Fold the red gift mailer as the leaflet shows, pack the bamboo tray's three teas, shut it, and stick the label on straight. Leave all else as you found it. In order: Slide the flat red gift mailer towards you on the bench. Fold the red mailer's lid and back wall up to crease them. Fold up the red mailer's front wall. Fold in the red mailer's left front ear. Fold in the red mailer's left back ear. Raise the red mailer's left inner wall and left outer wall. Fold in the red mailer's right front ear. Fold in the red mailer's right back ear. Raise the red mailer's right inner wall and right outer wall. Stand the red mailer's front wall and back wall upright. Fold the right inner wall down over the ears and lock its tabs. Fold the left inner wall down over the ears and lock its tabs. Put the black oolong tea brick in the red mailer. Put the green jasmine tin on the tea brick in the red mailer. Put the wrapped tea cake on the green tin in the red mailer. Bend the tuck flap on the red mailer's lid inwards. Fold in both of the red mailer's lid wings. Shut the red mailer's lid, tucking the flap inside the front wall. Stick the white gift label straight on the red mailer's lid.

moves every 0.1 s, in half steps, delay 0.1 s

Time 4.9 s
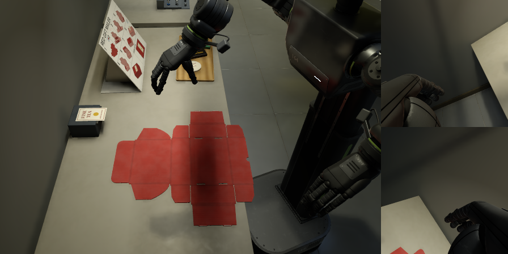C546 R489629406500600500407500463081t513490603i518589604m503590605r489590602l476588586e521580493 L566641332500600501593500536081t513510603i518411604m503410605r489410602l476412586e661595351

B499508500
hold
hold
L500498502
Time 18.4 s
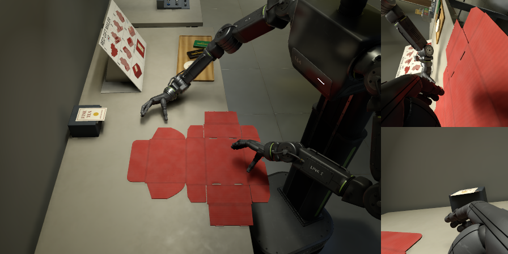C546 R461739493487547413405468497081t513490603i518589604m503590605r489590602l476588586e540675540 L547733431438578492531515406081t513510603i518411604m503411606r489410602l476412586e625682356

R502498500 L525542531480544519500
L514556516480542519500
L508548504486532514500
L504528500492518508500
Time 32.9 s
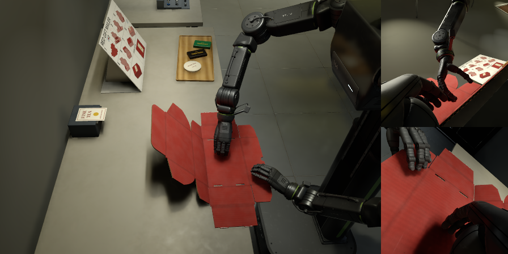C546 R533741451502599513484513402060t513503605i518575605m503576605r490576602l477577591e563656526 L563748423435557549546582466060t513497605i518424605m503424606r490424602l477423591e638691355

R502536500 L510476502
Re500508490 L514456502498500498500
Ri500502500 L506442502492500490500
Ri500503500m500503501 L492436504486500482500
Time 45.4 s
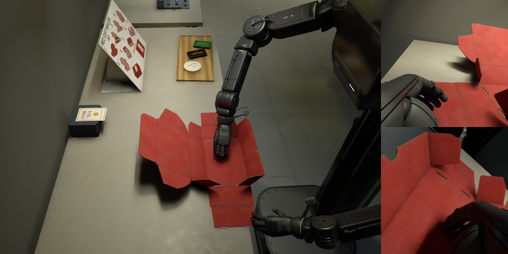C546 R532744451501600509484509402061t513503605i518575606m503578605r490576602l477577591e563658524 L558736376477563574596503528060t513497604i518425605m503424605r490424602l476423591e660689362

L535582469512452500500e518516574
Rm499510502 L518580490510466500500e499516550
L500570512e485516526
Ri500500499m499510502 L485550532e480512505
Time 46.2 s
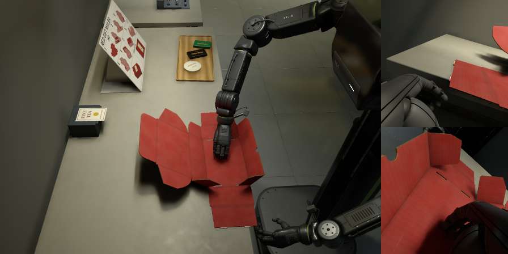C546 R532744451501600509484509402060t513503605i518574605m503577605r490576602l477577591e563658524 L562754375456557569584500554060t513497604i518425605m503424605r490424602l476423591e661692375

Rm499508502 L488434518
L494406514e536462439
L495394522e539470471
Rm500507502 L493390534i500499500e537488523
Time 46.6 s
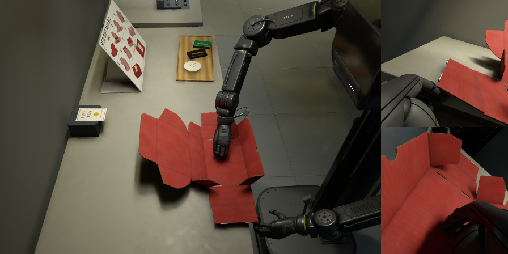C546 R532744451501600509484509402061t513503605i518575605m503577605r490576602l477577591e563658524 L559748380456558569584500554060t513497604i518425605m503424605r490424602l476423591e664689369

L491394546e532502561
L492402558e524506569
L492412568e518506562
Rm499507502 L490422578e511506554
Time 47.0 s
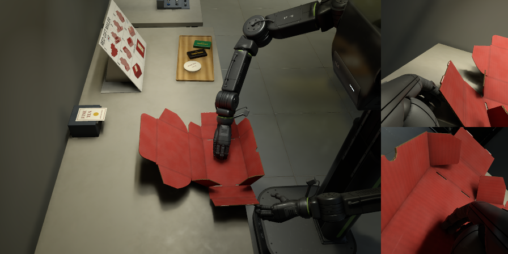C546 R532744451501600509484509402061t513503605i518575605m503577605r490576602l477577591e563658524 L559730387456557569585500553060t513497604i517424605m503424605r490424602l476423591e669688375

Rm499506502 L490432586498500500500e505506554
L489448596494500498500e498508564
L489462604490500494500e492510572
Rm500505502 L489480608486500490500e486510576
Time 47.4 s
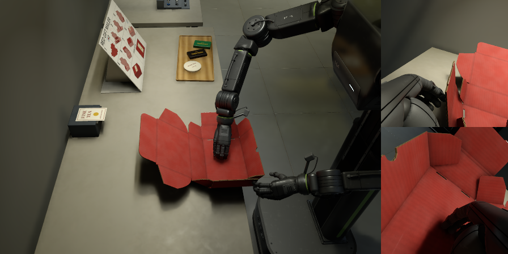C546 R532744450501600509484509402061t513503605i518575605m503577605r490576602l477577591e563658524 L557718400456558569584500554061t513497604i517424605m503424605r490424602l476423591e671689384

Ri500501500 L491494610484500488500e484510574
L491510606482500488500i501501500e482508567
L491522604482500488500e480508559
Rm500504502 L493536598482500488500e477508549
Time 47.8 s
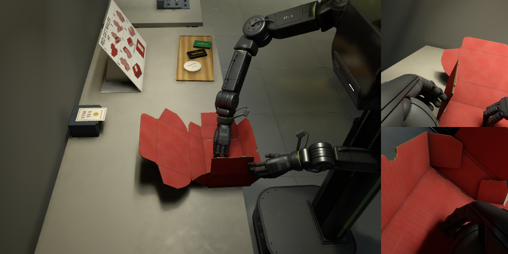C546 R532744451501600509484509402061t513503605i518575605m503577605r490576602l477577591e563658524 L556716415459565564584500554061t513497604i518423605m503424605r490424602l476423591e669691396

L492542588484502490500e475508537
L496536562i499501500e481506523
Rm500503502 L497520530e488506500
L499492478504502502500e494510434
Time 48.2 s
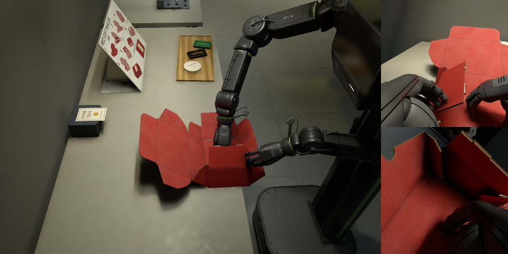C546 R532744451501600509484509402061t513503605i518575605m503577605r490576602l477577591e563658524 L556722430463573557584501554061t513497604i518424605m503423605r490424602l476423591e665692404

L504468430514500506500m500502501e498508364
L515460394520500509500e513492320
Rm499502503 L533462377522500513500e533464319
Rm499501503 L557470382520502513500e562434346
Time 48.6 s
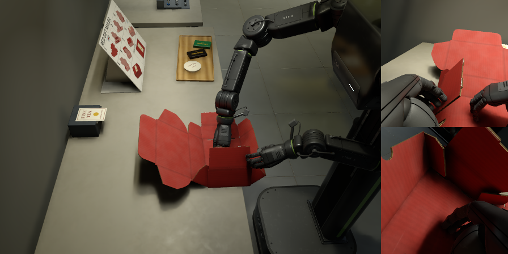C546 R532744451501600509484509402061t513503605i518576605m504578605r490576602l477577591e563658524 L556719424461570560584500554060t513497604i518424605m503424606r490424602l476423591e665693389

L573478400518502512500e577416382
L562486434e564430424
L537492465m500499499
hold
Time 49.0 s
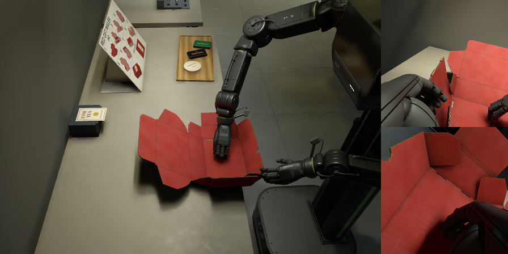C546 R532744450501600509484509402060t513503605i518575605m503576605r490576602l477577591e563658524 L565715409458562566584500554060t513497604i517425605m503425606r490424602l476423591e675682368

Ri500501499m500502502
hold
hold
R502492506i500500501m500502502 L488500506492512502500
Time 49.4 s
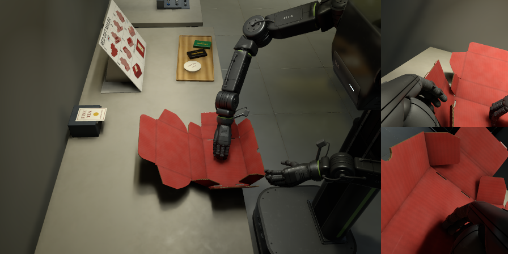C546 R532744450501600509484509402061t513503605i518576605m503576605r490576602l477577591e563658524 L568714406457560567584500554060t513497604i517425605m503424605r490424602l476423591e677680366

R502462504506502498500t500502500i500494501m500498502r500497500l500497501 L478500511486526504500
R500432504498512502500t500504500m500495500r500495500l500496501 L468500515478538507500
R504408502490522506500m500497499 L466498515476542507500
R518406516482532510500t500504500m500496499 L468496515474544507500
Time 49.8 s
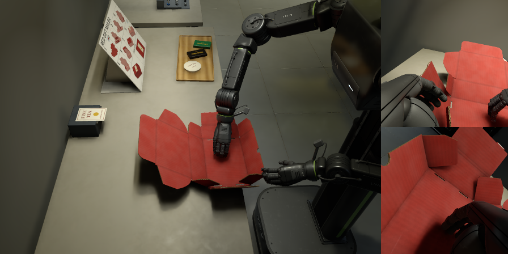C546 R532740451501599510483510402056t513504605i518572606m503575607r490574602l477575592e563656526 L565715407463563568589504545060t513497604i517425605m503424605r490424602l476423591e671681359

R535412529478536513500t500509499i500495499 L470496517474544507500
R547422543476538513500t500501500i500500499 L468498519474544507500
R555432551476538513500i500501500 L466498519474542507500
R564456558476538513500 L466498517474542507500
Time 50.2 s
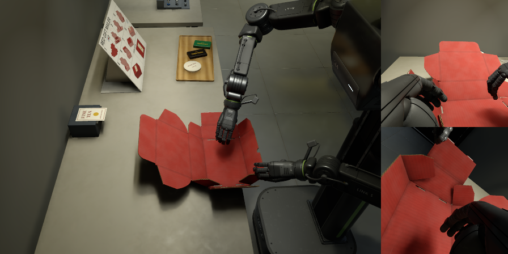C546 R536726454496600501465499406046t513511604i517568605m503571606r490571602l477573592e569653539 L560715410477572566597512521060t513497604i517425605m503424605r490424602l476423591e656680345

R572482564476540515500 L468498517474542507500
R578506566476540515500 L468496517474544507500
R580518568476540515500 L468496517474544507500
R582524568476538515500 L468498517474544507500
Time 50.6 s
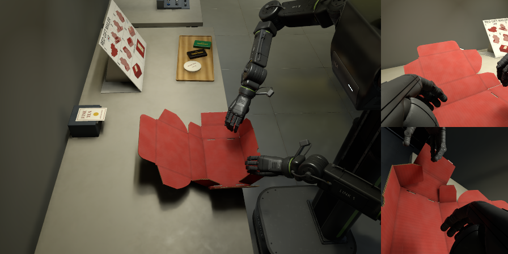C546 R545722463488599490447485417050t513508605i518570605m503571606r490571602l477573592e587658553 L555715413488580559598517496060t513497604i517425605m503424605r490424602l476423591e639676336

R582528570476538515500 L468498517474544507500
R584528570476538515500 L468502519474544507500
R578530566478536515500e637508524 L470504519474542507500
R547536547484526510500 L473506521474542507500
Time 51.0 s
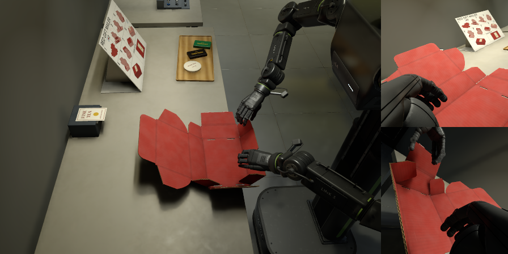C546 R557725473477595480432470433050t513508605i518570605m503571606r490571602l477573592e610662561 L550715415498587549594518470060t513497604i517425605m503424605r490424602l476423591e623671332

R511546526 L473506523474544507500
R480552509 L473508523474544507500
R464556501 L471508523474544507500
R460554499 L473510523474544507500
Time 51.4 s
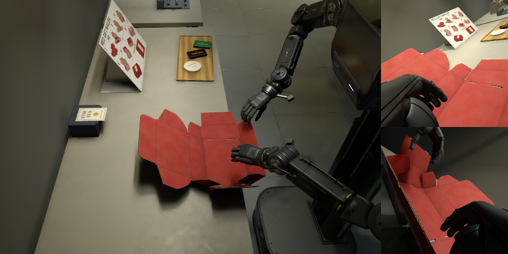C546 R561732478471593477427463443050t513508605i518570605m503571606r490571602l477573592e621665561 L546716418505593535583516447060t513497604i517425605m503424605r490424602l476423591e610669333

R462552499 L475508525474544507500
R474536499 L477508525474544507500
L477508525476544507500
L475508525476542507500
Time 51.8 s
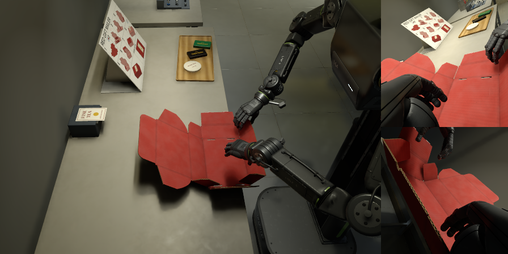C546 R555740478471593477427463443050t513508605i518570605m503571606r490571602l477573592e620671557 L542718422508598520568509427060t513497604i517425605m503424605r490424602l476423591e599668337

L475510525474542507500
L475510525474542507500e435490546
L475510525474544507500e435486548
L475508525474544507500
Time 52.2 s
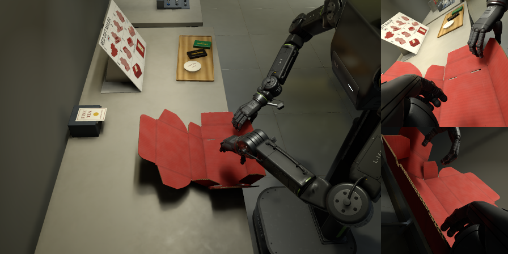C546 R554741478471593477427463443050t513508605i518570605m503571606r490571602l477573592e619672556 L537720425508600505549500413060t513497604i517425605m503424605r490424602l476423591e589667344

L477514523476542507500
L484548516482530504500
L492586508
L498612502
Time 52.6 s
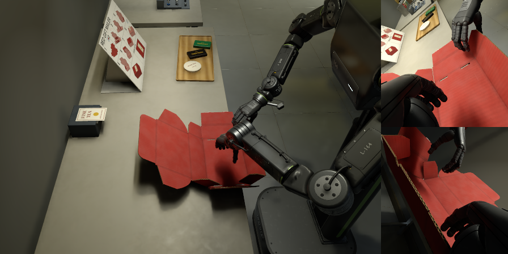C546 R554741478471593477427463443050t513508605i518570605m503571606r490571602l477573592e619672556 L533723428504599490528489405060t513497604i517425605m503424605r490424602l476423591e580666351

L502616500
L504600500
L504578500500500502500
L504548498
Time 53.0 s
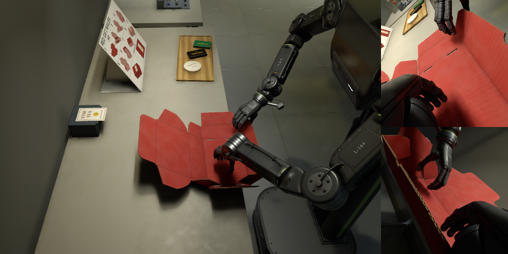C546 R554741478471593477427463443050t513508605i518570605m503571606r490571602l477573592e619672556 L533741429504599488525488404060t513497604i517425605m503424605r490424602l476423591e581672358

L502524498
Li500498500m500499501
Li500498501
Li500497501m500498501
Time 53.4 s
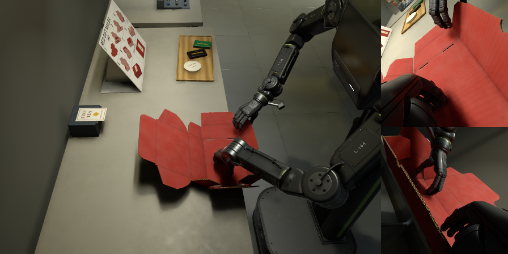C546 R554741478470593477427462443050t513508605i518570605m503571606r490571602l477573592e619672556 L533744429502599490525490404059t513497604i517426605m503426604r490424602l476423591e582674359

R498500500
Li500496500m500497501
Li500495500
R496500500 Lm500496501
Li500495500
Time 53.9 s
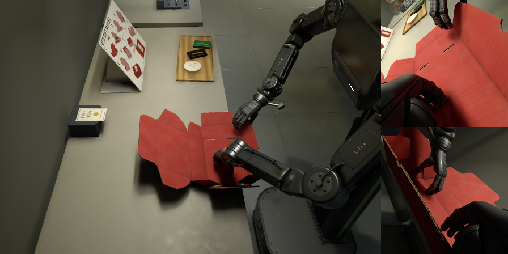C546 R554741478470593477427463443050t513508605i518570605m503571606r490571602l477573592e619672556 L533744429502600491525491404059t513497604i518426605m503426605r490424602l476423591e582674359

R496502500 Li500494500
hold
Li500494500m500496502
R498500500 Li500493500m500495502
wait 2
R484486506 Li499493500
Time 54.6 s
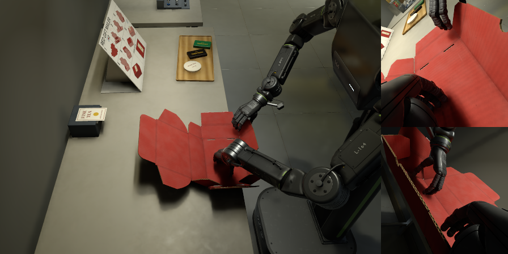C546 R554741478470593477427463443050t513508605i518570605m503571606r490571602l477573592e619672556 L533744429502600491525491404059t513497604i518426605m504425605r490424602l476423591e582674359

R468472509 Li499492500
R454460503 Lm500495502
R450456493
R449454479 Lm500495501
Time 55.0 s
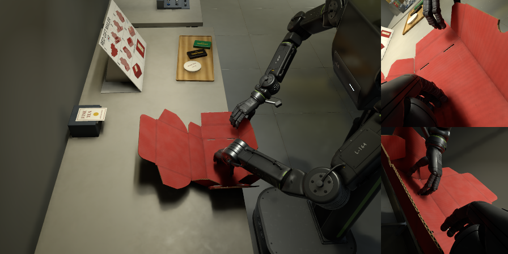C546 R550738479470593477427462443050t513508605i518570605m503571606r490571602l477573592e616670557 L533744429502600491525491404060t513497604i518426606m503425606r490424602l476423591e582674359

R453456465 Li499491498
R461462451t500502500
R470470439
R480480433e455520469
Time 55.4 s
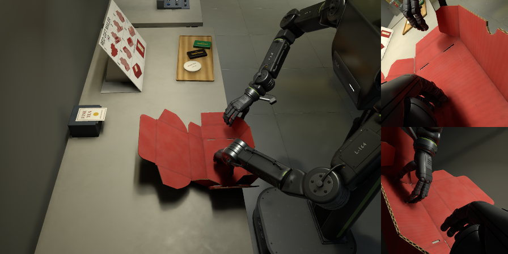C546 R543731475470593477427462443052t512506605i518570605m503571606r490571602l477573592e607668557 L533744429502600491525491404060t513497604i518426606m503425605r490424602l476423591e582674359

R490490428t501504500e461526463
R502500432
R510506438t502504500 Li499490498
R515512450
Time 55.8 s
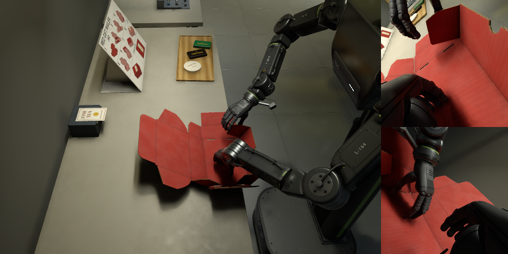C546 R541729465470593477427463443051t511507605i518570605m503571606r490571602l477573592e601672551 L533744429502600491525491404060t513497604i518425605m503425605r490424602l476423591e582674359

R517514460 Lm500494502
R511512474 Li500497500
R506506490t502502500 Li500500501m499493502
R490502518496502494500t502501500 Li501502501
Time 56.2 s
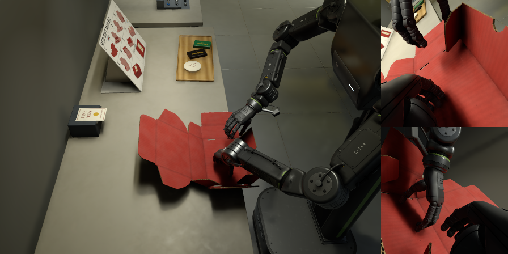C546 R543730457470593477427463443049t512509604i518570605m503571606r490571602l477573592e601676547 L532744429502600491525491404063t513497604i517417604m504426604r490424602l476423591e582674359

R477500545494502488500 Li501504501m499492502
R468500565490502482500t502499500 Li501506501m499492503
R462500577489504480500 Li501507501
R459500597485508474500t501498500 Li501509501m498491503
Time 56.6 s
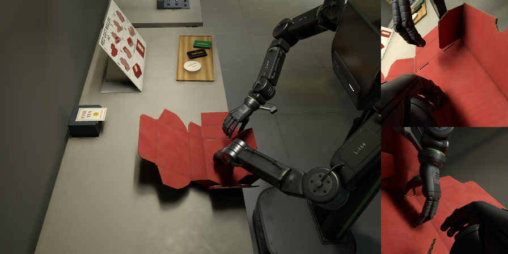C546 R541731462475593475425465444047t513511604i518570605m503571606r490571602l477573592e600673550 L532744429502600491525491404064t513497604i517417604m504426604r490424602l476423591e582674359

R455500615485516470500t499498500 Li501509501
R447504625483520466500 Li501509501m498489502
R437510622483524464500 Li501509501
R417524600481524464500 Lm498488502
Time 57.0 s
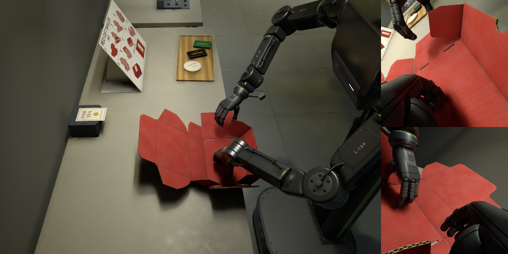C546 R536731475485594469418471450049t514509604i518570605m503571606r490571602l477573592e598663557 L533744429502600491525491404061t513497604i518421605m504427605r490424602l476423591e582674359

R394538577481526464500 Li501509501
R377546553483526464500 Li501510501m498487502
R367546536485526466500e355454406
R370538513487522468500e365466386 Lm498486501
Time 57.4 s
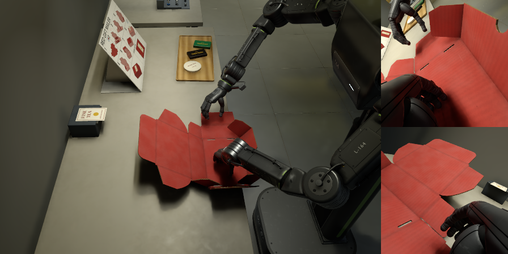C546 R522737491502591458407486465050t513508604i518570605m503571606r490571602l477573592e585654554 L533744429502600491525491404060t513497604i518423605m503427605r490424602l476423591e582674359

R386528487491520474500e387484379 Li500509500
R425518456494514482500 Lm498485501
R466508437 Li499509500
R507492452496500496500 Lm498484501
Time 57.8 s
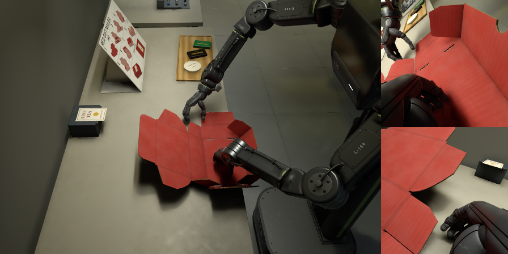C546 R504742490510587451403498477050t513508604i518570605m503571606r490571602l477573592e566650537 L533744429502600491525491404059t513497604i518425605m504426605r490424602l476423591e582674359

R533474477492494496500
R546464495482488494500 Li499503500
R554462499474484493500 Lm498485501
R554466489470480491500 Li500502501m498484501
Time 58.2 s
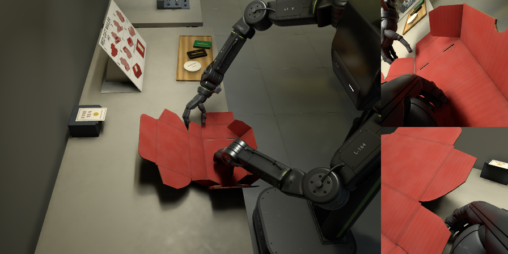C546 R506739484513584448403500475050t513508604i517571605m503571606r490571602l477573592e566648537 L533744429502600491525491404058t513497604i518428605m503425605r490424602l476423591e582674359

R551468475470478489500 Li500501501
R543472459480476493500e496490500 Li500500501
R531474447492476496500e490486492 Li500499500
R518480437502476500500i501499500 Li500498500
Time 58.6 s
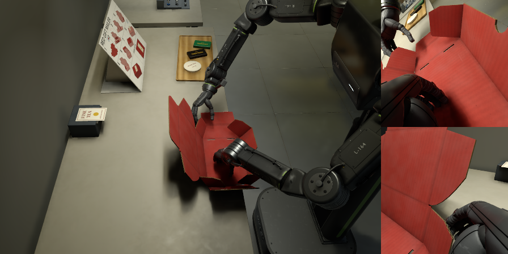C546 R515734481523575438406500465050t513508604i517571605m503571606r490571602l477573592e567645540 L533744429502600491525491404059t513497604i518429606m503423605r490424602l476423591e582674359

R508488432508476504500 Li500497500
R498498432508478504500 Li500496500m498489501
R492508436508480504500i502501500
R487514448506484504500 Li500495499m498490501
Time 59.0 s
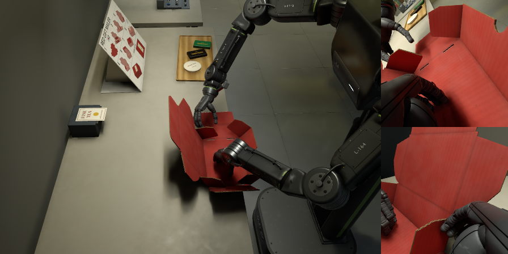C546 R517731473529576442411500455049t513508604i517569605m503570606r490571602l477573592e563644536 L533744429502600491525491404060t513497604i518428606m503421605r490424602l476423591e582674359

R485516460506486504500 Li500495499m499491502
R489512474i499501500 Li500494499m499493502
R494506492502496500500m501501500 Li500497500
R507488536496510498500e521498541 Li500501500m498494502
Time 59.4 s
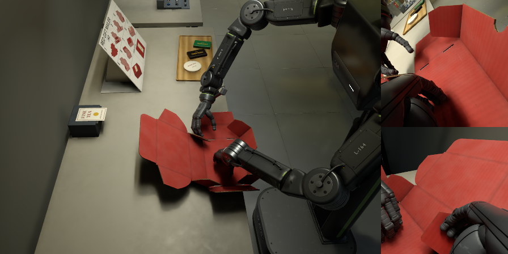C546 R515733465533579448416500446049t513508604i518570605m503570605r490571602l477573592e559645528 L532744429501600491525491404063t513497604i518423605m503421605r490424602l476423591e582674359

R518472578492520494500e544488585
R529464611492520496500e557476605 Lm498495502
R533466619e559472596 Lm498496503
R526476589
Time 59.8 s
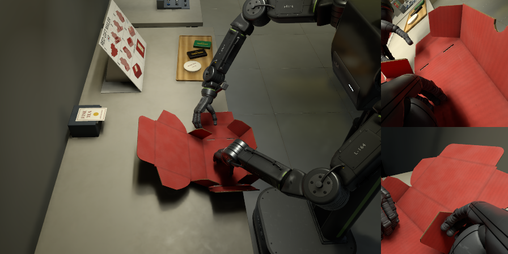C546 R517730473531577444412500453050t513508604i517571605m504571605r490571602l477573592e564643538 L533744429501600491525491404062t513497604i518424605m503421605r490424602l476423591e582674359

Lm499496503
R506496518 Lm499496503
hold
Lm499496503
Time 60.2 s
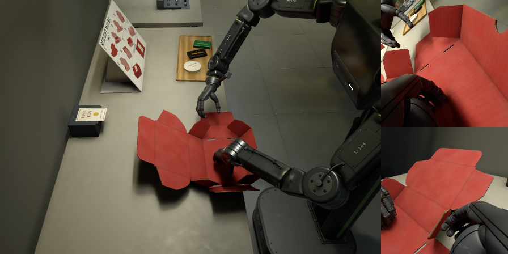C546 R520727485529576442411500455050t513508604i517571605m504571605r490571602l477573592e569640546 L532744429501600491525491404061t513497604i518424605m503423605r490424602l476423591e582674359

hold
Lm499497503
hold
R500500498 Lm500498503
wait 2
R520506509504514500500t500495500i500505500m500505500r500505500l500504499
R541510523510530500500
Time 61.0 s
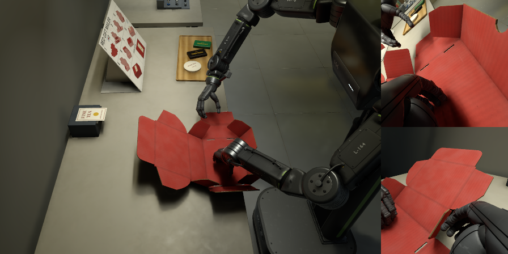C546 R521727485529576442411500455050t513508604i517571605m504571605r490572602l477573592e569640546 L532744429501600491525491404061t513497604i518424605m504423605r490424602l476423591e582674359

R561514534514542500500 Lm499499502
R569514540514546500500r500501500
R573514542514548498500
R573516546512548498500 Lm499500503
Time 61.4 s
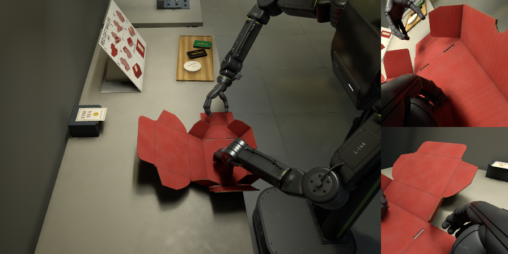C546 R529730489517580442403502475059t513504604i518576605m504576605r490576602l476577591e580643555 L532744430501600491525491404061t513497604i518424605m503423605r490424602l476423591e582674359

R575516552508548496500
R576516556502550498500
R578518560494550498500
R580520558488548502500 Lm500500503
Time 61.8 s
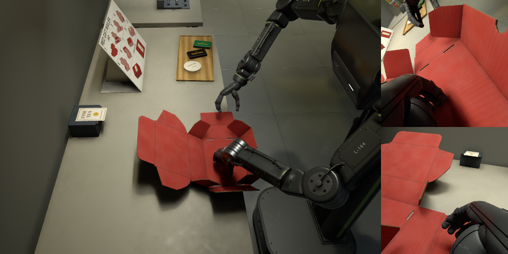C546 R541733497504581442400505501059t513503604i518576605m504576605r490576602l476577591e603652564 L532744430501600491525491404061t513497604i518424605m503423605r490424602l476423591e582674359

R576526556480546505500
R571536552474542509500
R559552550470540511500 Lm500501503
R551566549470538515500
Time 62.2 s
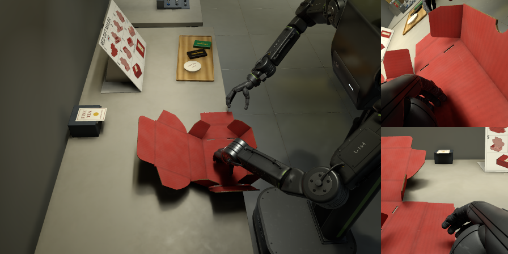C546 R551736505487574434403503524059t513503604i518576605m504576605r490576602l476577591e625659565 L532744430501600491525491404061t513497604i518424605m503423605r490424602l476423591e582674359

R543578549468538517500
R541582541470534517500e628616343
R526580515478526513500e576598358
R512572486
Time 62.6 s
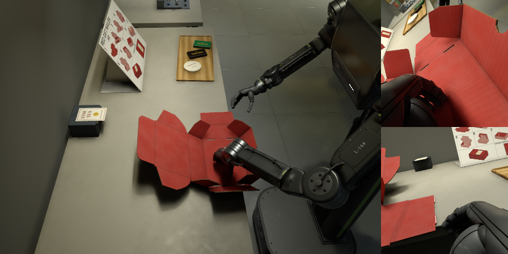C546 R556745512470563428408500539059t513503604i518576605m504576605r490576602l476577591e649676549 L532744430501600491525491404061t513497604i518424605m503423605r490424602l476423591e582674359

R493552460
R483528448 Lm500502502
R479512445
R479498449
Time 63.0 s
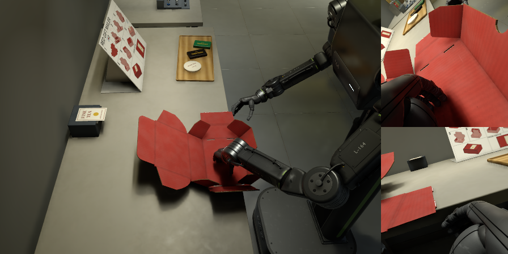C546 R556754508463558427411500545059t513503604i518576605m504576605r490576602l476577591e652685534 L532744430501600491525491404061t513497604i518424605m503423605r490424602l476423591e582674359

R483466462
R489432480500500500500
R496406484 Lm501503503
R497394480
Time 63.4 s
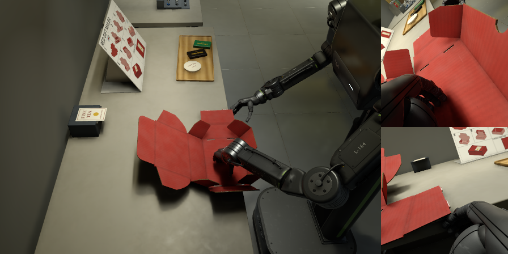C546 R554750503463558427411500546059t513503604i517576605m504576605r490576602l476577591e651685536 L532744430501600491525491404061t513497604i518424605m503423605r490424602l476423591e582674359

R497392466
R497394452
R496400438e473460553
R496408426i501500500e467472539
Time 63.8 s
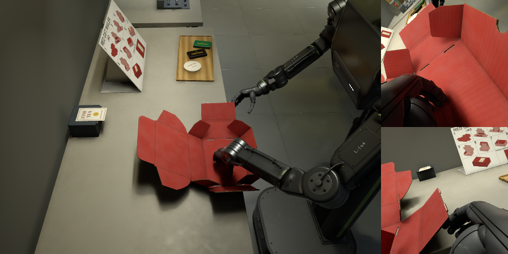C546 R553732498463558427411500546059t513503604i517575605m504576605r490576602l476577591e650676548 L532744430501600491525491404061t513497604i518424605m503424605r490424602l476423591e582674359

R498420416e465490523
R498430408e462508505
R497446398504498498500e456528489
R499460392510498496500e451546471
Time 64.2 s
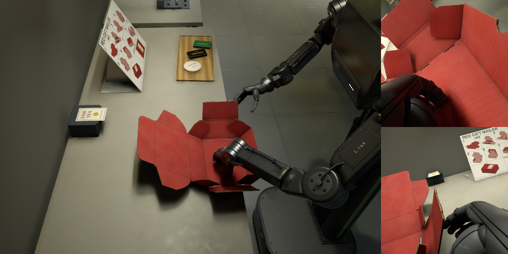C546 R553719485463558427411500546059t513503604i518575605m504576605r490576602l476577591e645673552 L532744430501600491525491404061t513497604i518424605m503424605r490424602l476423591e582674359

R501478388516498492500e453562451 Lm500503502
R503494386518498492500e456570431
R503510388520498489500e462572415
R503522390520498489500e467570407
